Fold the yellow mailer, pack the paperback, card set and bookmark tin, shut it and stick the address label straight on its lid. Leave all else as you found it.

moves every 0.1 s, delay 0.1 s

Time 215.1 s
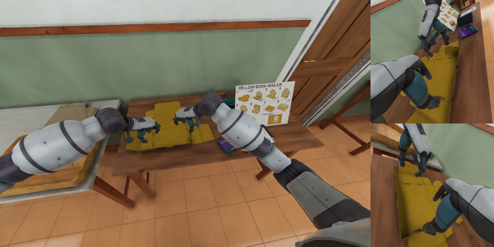C546 R497638375496600506410494543053t521508654i521608655m508554593e609621297 L454640353502600509443509418031t522478652i522407650m508446589e350587251 E491547

R486505514497470498500 L482506459503468498500t500496500i500503500m500500496
R488508513497470498500 L481507460503467498500t500500499i500499500m500500496
R490509513497470498500 L482508462503467498500t500501500i500498500m500500496
R490515513498475498500 L484511466503469498500t500502500m500500496e502517474
R488524516499484498500 L486518471503471499500m500500496e507521480
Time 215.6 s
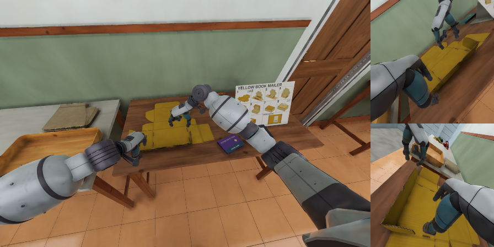C546 R491642382498600501400499493053t521508654i521608655m508554593e597613312 L445643333501599516495516401027t522475652i523409649m508446584e347593232 E491547

R490534516499492498500 L489528480502478500500m500500496e509522485
R494536514500497499500 L492536490m500499497e508518488
R498536509 L495540498499497501500e506513492
R499532507 L498536503m500499498e506511496
R499525505 L499525504
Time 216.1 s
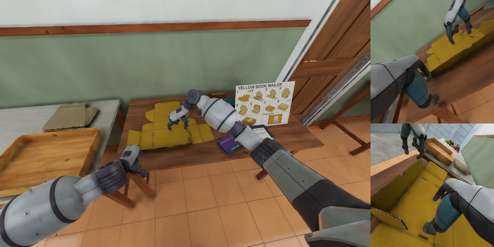C546 R488659388500600500401500485053t521508654i521608655m508554593e589615314 L441659328498598517514517403029t522476652i523409649m508445579e351601226 E491547

R499522502 L499514501
R500517500
R501511500
R501512500
hold
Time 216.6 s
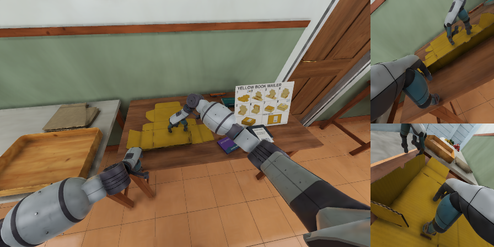C546 R488664389500600501401500485053t521507653i521608655m508554593e587617314 L441662329497598517514517403029t522476652i523409649m508444578e351603227 E491547

R501512500
hold
Rt500502500i501501500
hold
Ri501502500
L500500504
Rt500502500
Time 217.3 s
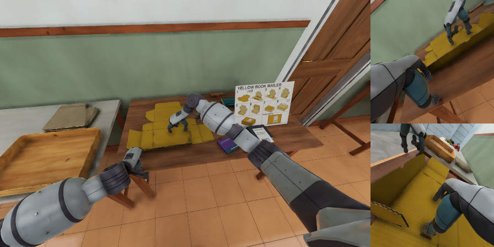C546 R488664389500600501401500486054t521507653i521608654m508554593e587617314 L441662329497598517514517403029t522476652i523409649m508444578e351603227 E491547

L499501504
Rt500502500
Ri500501501
Rt500503500
L500500502
